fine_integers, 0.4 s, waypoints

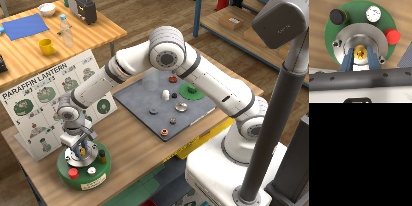R 425 466 120, 0 0 -100, -34 94 0, 27. Base. Camera -321 721 1074, 56 -45 -69, -63 -78 0
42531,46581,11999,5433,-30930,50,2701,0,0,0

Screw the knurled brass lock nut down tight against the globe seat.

42622,46656,11777,578,-31387,45,1,11,2,0
